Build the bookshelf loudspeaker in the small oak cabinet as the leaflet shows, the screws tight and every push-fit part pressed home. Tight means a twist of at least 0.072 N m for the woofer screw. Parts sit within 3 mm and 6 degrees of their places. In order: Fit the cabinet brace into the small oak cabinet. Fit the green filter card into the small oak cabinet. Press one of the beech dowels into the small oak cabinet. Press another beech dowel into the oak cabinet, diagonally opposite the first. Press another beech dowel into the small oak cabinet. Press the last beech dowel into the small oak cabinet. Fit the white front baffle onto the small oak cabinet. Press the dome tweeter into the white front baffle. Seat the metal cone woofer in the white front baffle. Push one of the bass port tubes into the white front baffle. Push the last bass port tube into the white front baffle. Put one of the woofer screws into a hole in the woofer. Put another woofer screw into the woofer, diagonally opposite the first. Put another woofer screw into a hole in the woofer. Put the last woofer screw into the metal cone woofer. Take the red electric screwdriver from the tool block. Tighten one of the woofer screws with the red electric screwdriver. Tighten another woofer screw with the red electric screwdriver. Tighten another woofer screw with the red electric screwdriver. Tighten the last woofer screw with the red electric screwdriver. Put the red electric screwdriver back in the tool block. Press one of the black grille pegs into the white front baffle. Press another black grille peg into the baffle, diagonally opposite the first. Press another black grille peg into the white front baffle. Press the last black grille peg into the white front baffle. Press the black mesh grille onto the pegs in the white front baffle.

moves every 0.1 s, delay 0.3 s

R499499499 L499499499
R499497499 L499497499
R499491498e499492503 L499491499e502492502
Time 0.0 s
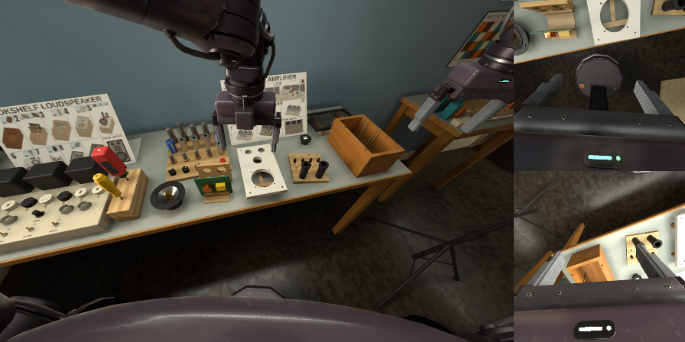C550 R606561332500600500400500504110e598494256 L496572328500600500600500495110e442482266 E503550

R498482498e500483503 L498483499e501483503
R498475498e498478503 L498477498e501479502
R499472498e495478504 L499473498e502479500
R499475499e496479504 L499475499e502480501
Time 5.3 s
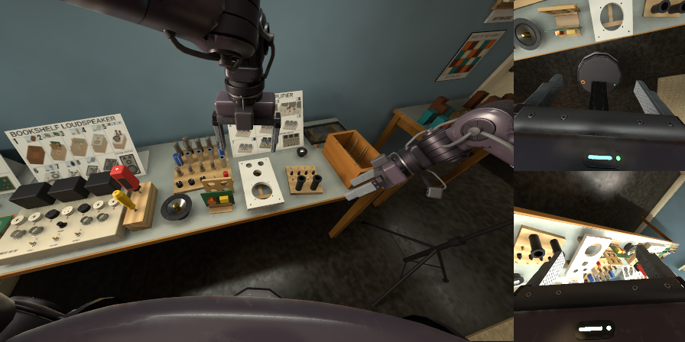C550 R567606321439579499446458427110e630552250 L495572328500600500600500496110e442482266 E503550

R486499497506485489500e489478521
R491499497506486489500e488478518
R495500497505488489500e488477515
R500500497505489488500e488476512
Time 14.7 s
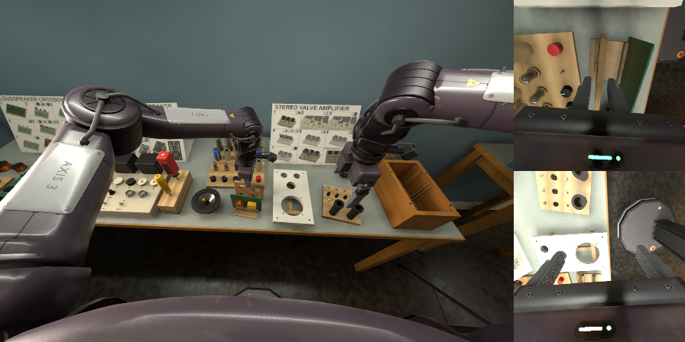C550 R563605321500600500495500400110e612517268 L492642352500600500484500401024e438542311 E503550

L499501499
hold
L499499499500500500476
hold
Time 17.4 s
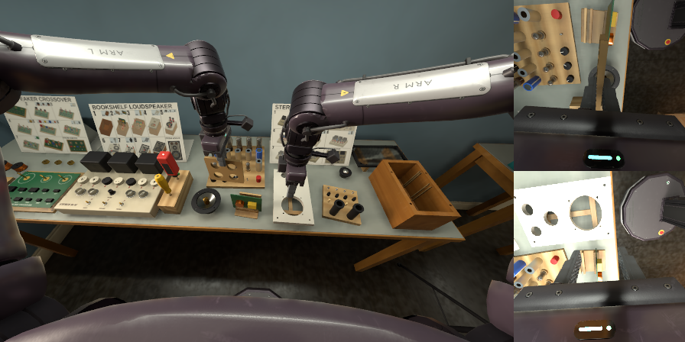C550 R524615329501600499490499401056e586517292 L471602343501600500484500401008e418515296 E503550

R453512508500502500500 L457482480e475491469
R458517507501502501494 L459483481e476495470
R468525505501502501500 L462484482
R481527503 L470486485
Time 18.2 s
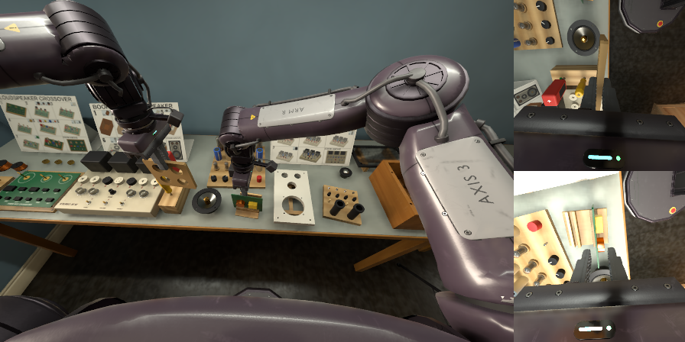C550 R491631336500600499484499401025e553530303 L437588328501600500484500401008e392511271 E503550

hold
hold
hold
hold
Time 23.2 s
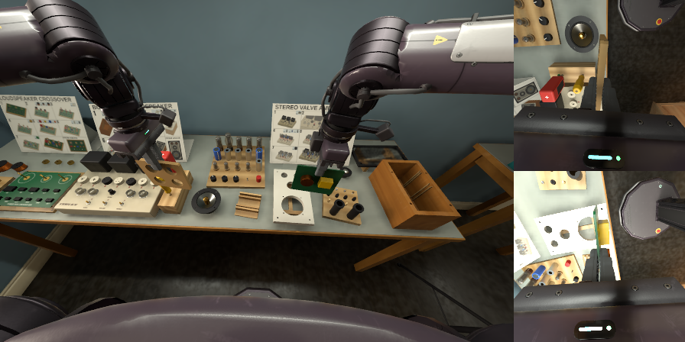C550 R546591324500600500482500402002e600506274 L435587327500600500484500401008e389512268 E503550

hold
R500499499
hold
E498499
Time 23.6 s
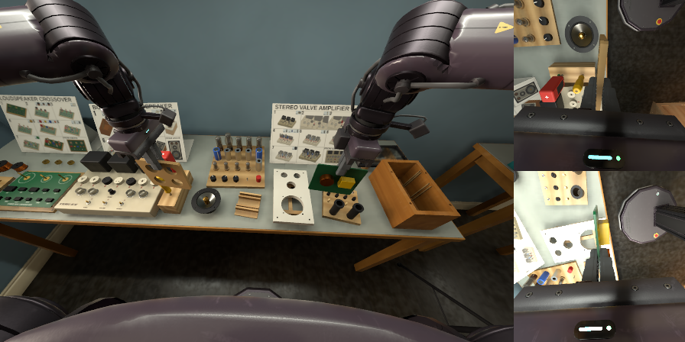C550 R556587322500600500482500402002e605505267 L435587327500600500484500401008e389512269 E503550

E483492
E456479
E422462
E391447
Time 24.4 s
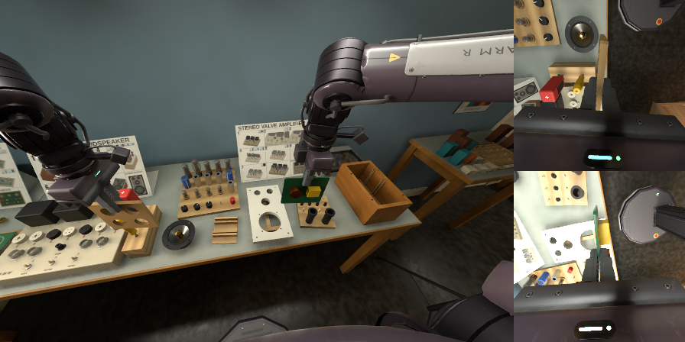C543 R528590332500600500510500401002e591508292 L411590303500600500512500401008e383515235 E487542

E421462
hold
hold
hold
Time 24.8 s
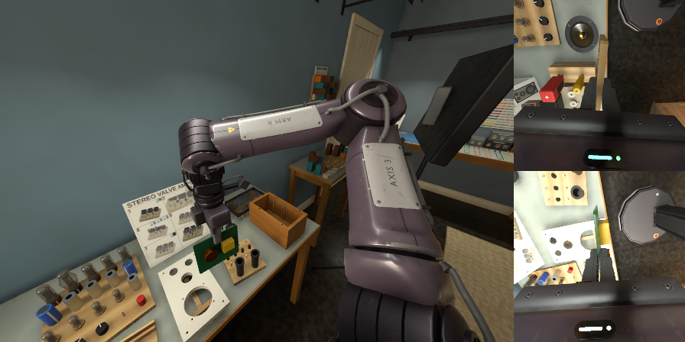C527 R468596328500600500563500422002e542514329 L385596241500600500564500423008e399521168 E454526

hold
hold
hold
hold
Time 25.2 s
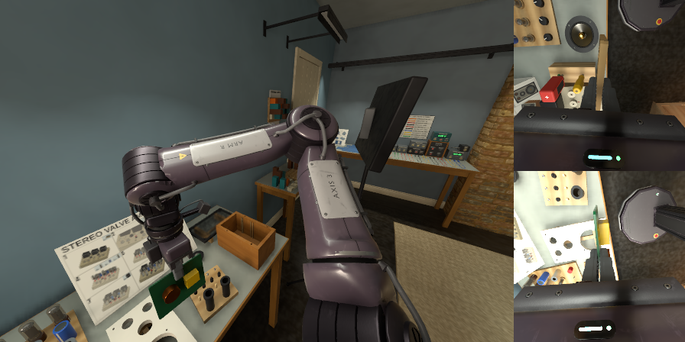C522 R453598322500600500574500432002e526515334 L384598223500600500575500434008e409522153 E445522

E505502
E524513
E555530
E589548
E616563
E631572
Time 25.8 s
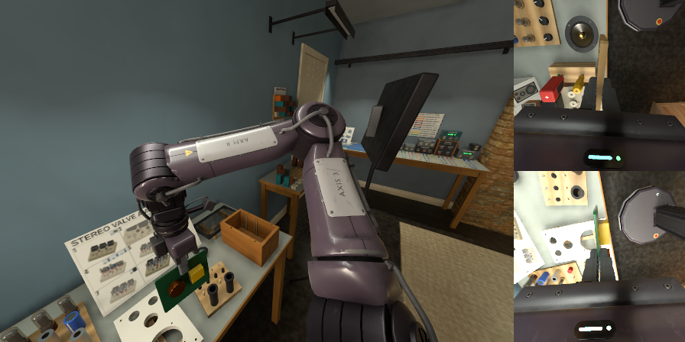C525 R462597326500600500567500426002e536514331 L384597233500600500569500427008e403521162 E450525

E633573
E620566
E594551
E558531
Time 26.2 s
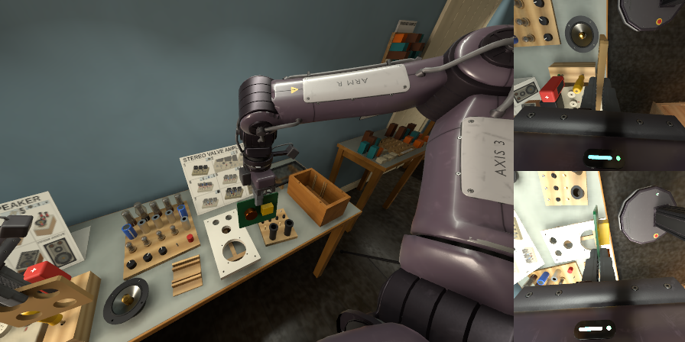C540 R510591335500600500528500404002e578509307 L399591286500600500529500404008e384516213 E476539

hold
hold
hold
hold
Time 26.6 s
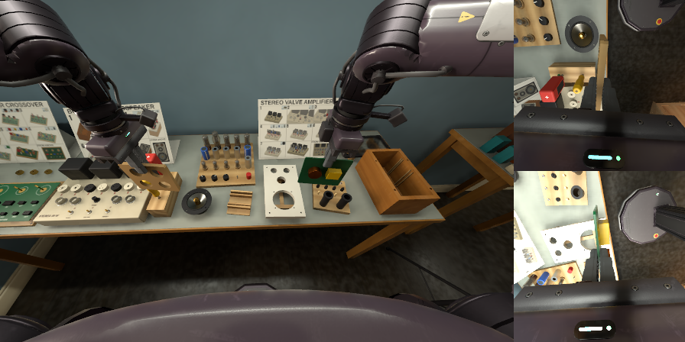C552 R549587326500600500489500401002e602504274 L429587323500600500491500400008e387511261 E499551

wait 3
B503499495
B509497487
B516495477
B523492467
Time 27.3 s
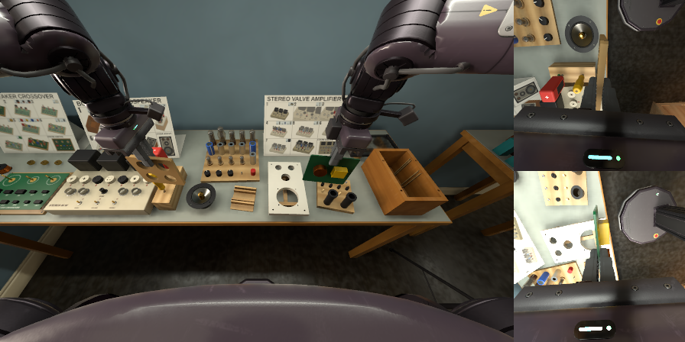C552 R551587325500600500487500401002e603504272 L431587325500600500489500401008e388511264 E500552

B529490457
B534487449
B538485442
B542484436
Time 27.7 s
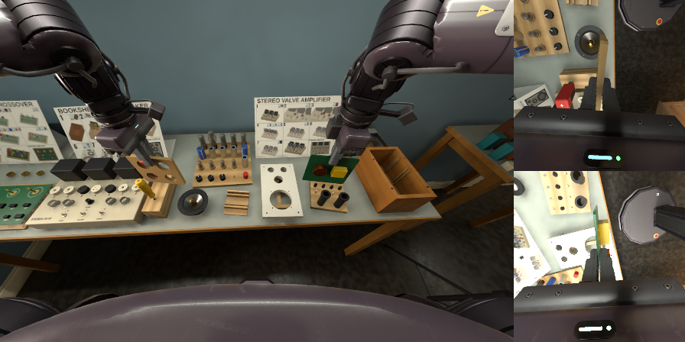C552 R552586326500600500487500401002e604504273 L431587325501600500489500401008e389511266 E500552

B544483433
B546482430
B548481427
B548481427
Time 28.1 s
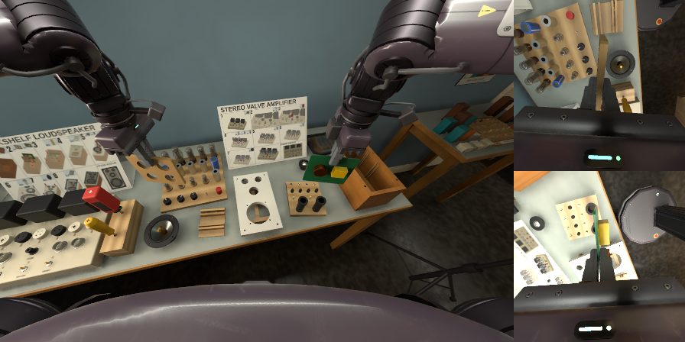C552 R552587325500600500487500401002e604504272 L431587325500600500488500401008e388511264 E500552

B547482429
B545483432
B542483436
B539485442
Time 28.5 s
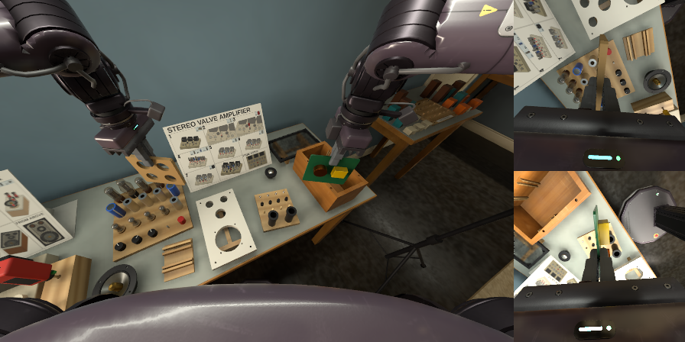C552 R552587325500600499487500401002e604504271 L431587325500600500489500401008e389511264 E500552

B534487448
B529490456
B523492465
B517494474
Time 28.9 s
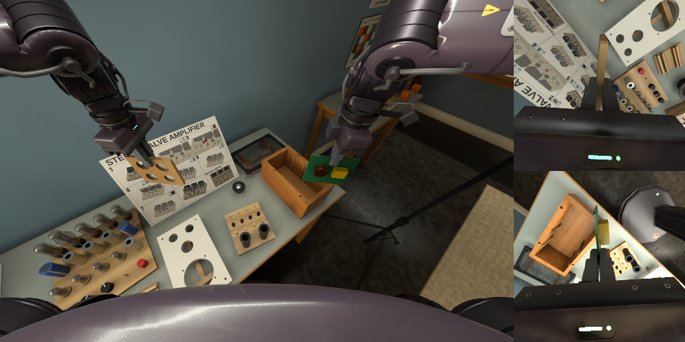C552 R551587324500600499487499401002e603504271 L431587324500600500489500401008e388511263 E500552

B510496485
hold
hold
hold
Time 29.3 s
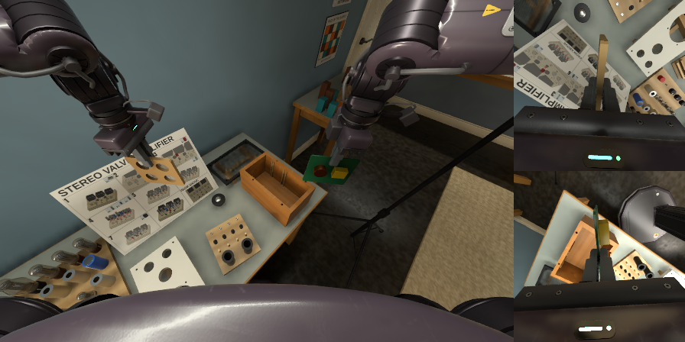C553 R551587324500600499487499401002e603504270 L431587324500600500489500401008e387511262 E500552

hold
hold
hold
hold
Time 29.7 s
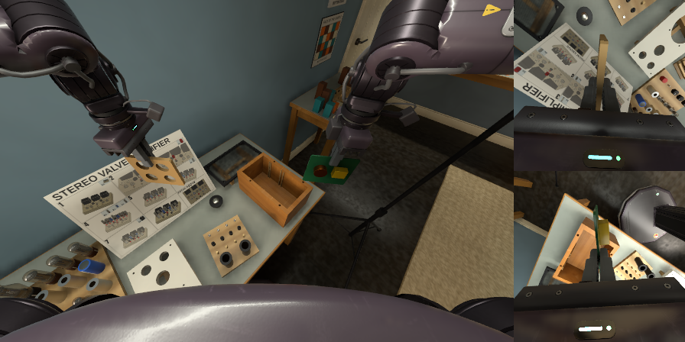C552 R551586325500600500487500401002e603504272 L431587324500600500489500401008e388511264 E500552

hold
hold
hold
L509501501500498500500
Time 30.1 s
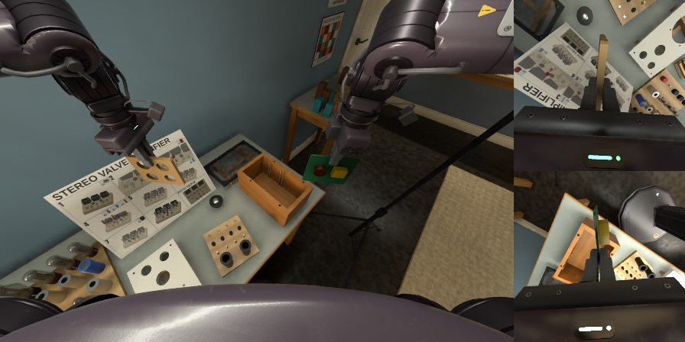C552 R551587325500600499487499401002e603504271 L431587324500600500488500401008e388511264 E500552

L519503504500495500500e514490512
L531505508500491500500e522485518
L541507510500488500500e526489525
L546509511500486500500e529495530
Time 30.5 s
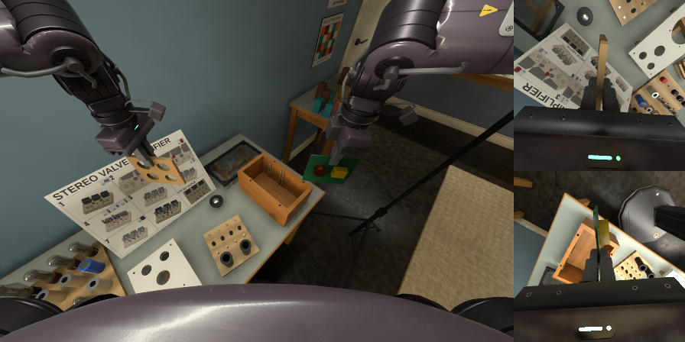C552 R551586325500600500487500401002e603504272 L432587325500600500490500401008e389511265 E500552

L548509512501485500500e531498531
L548509512501485500500e533500532
L548509512500486499500e535503531
L548509512500486499500e537505529
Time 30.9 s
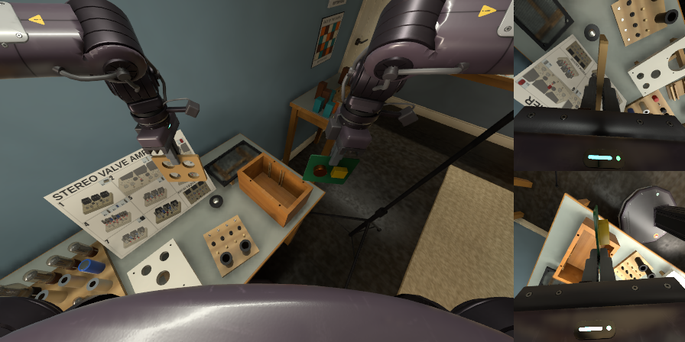C552 R551587325500600500487500401002e603504272 L448590329500600499507499400008e399506274 E500552

L548509512501486500500e539507527
L548509512501485500500e541508525
L547509512500485499500e542510522
L547509512500486499500
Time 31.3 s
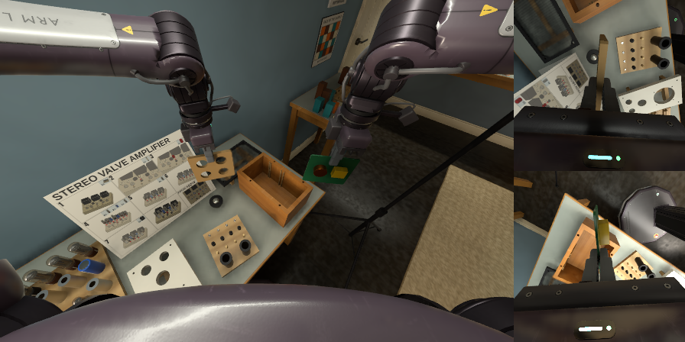C552 R551587325500600500487500401002e603504271 L469595335500600499529499404008e414507287 E500552

L547509512501486500500
L548509512501486500500
L546510512501486500500
L541514511501487499500
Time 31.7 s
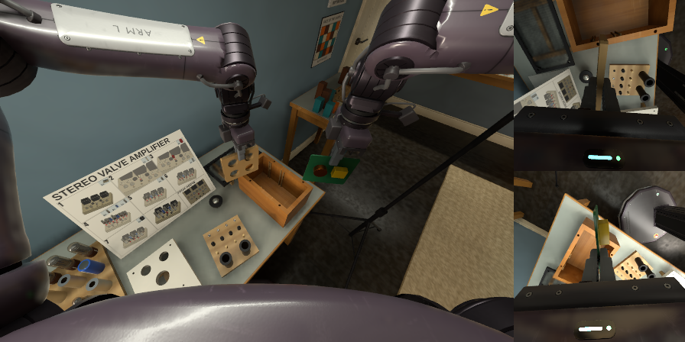C552 R551587325500600500487500401002e603504271 L491599341500600499550499413008e432511297 E500552

L533519508500489499500
L517520504e525516503
L504517501501498500500
L498509500
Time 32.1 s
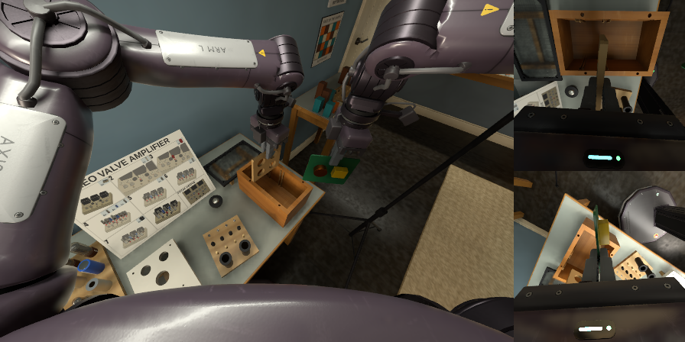C552 R551587325500600500487500401002e602504271 L513606347500600500568500427008e456521302 E500552

hold
hold
hold
hold
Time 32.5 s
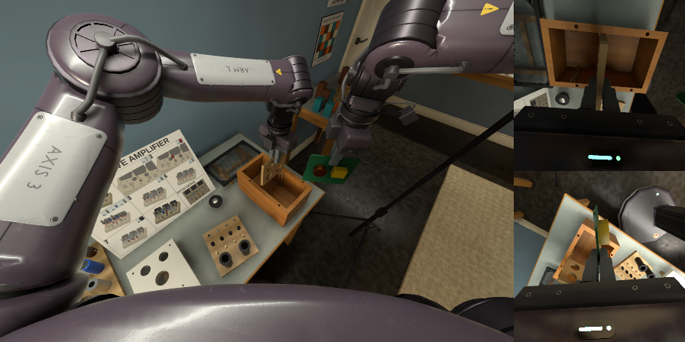C552 R551586325500600500487500401002e602504271 L516612348499600500571500430008e458523303 E500552

L499499498
L497499498
hold
hold
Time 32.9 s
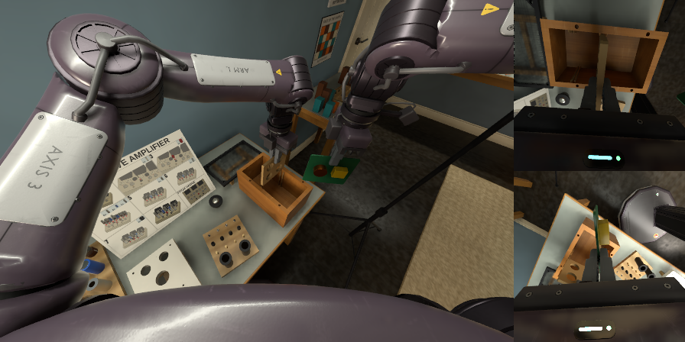C552 R551586325500600500487500401002e602504271 L516612349500600500571500430008e458523303 E500552

hold
L499499498
hold
L499500498
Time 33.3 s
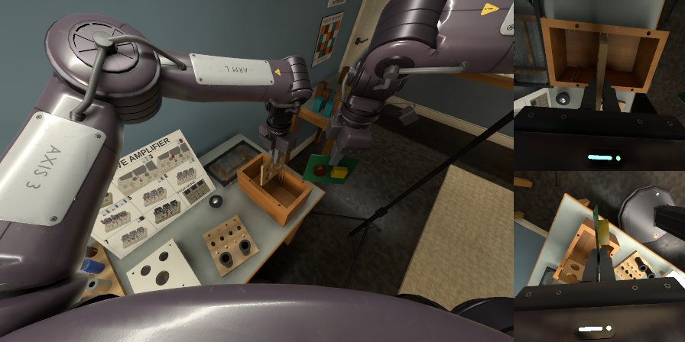C552 R551586325500600500487500401002e603504271 L516612348500600500571500430008e458523303 E500552

L499502498
L499504498
L500505498
L500505498500500499500
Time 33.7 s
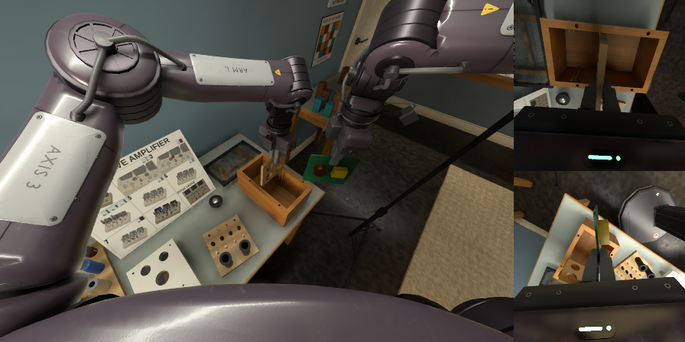C552 R551586325500600500487500401002e602504271 L516612348500600500571500430008e458523303 E500552

L499505498
L499504498
L499504498500501500500
L499505498
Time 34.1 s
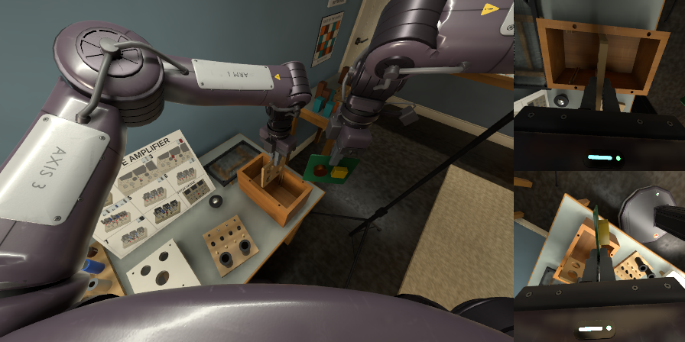C552 R551586325500600500487500401002e602504271 L516615348500600500571500430008e458524303 E500552

L499505499
L499503499
hold
hold
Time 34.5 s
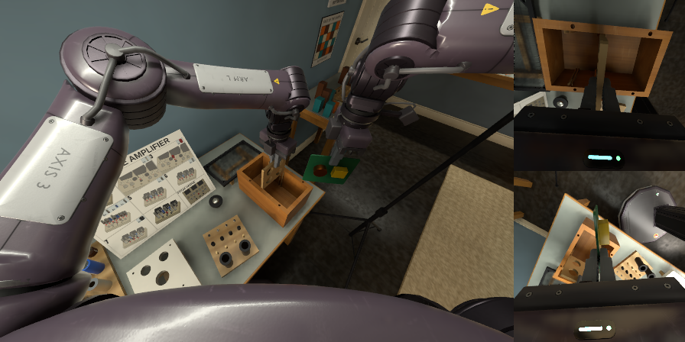C552 R551586325500600500487500401002e602504271 L516617348500600500570500429008e458526304 E500552

hold
L498508498
L498519498
L499528499
L499533499
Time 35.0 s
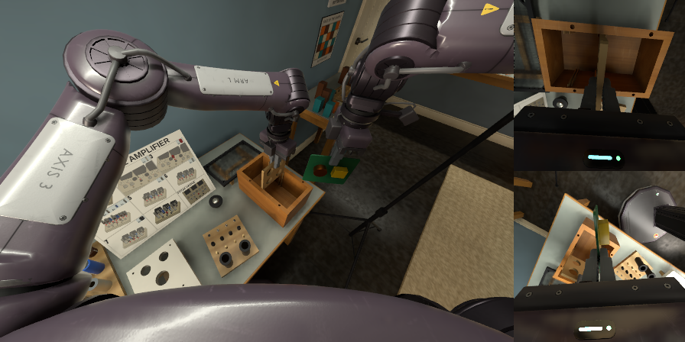C552 R551586325500600500487500401002e602504271 L517618348500600500570500429008e458527304 E500552

L499535498
L499534498e507521503
L499528498e509516501
L499521498
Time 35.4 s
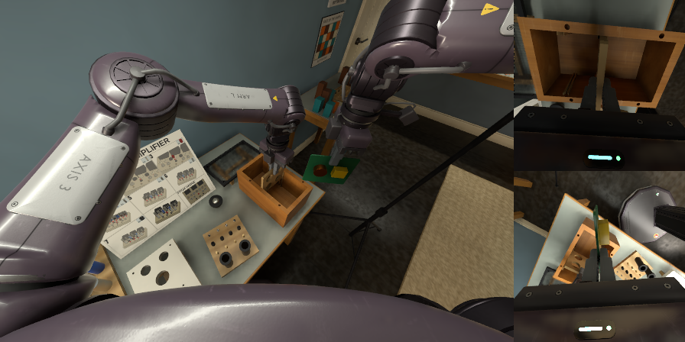C552 R551586325500600500487500401002e602504271 L516630348500600500570500429008e459533306 E500552

L499514498
L499509498
L498504498
hold
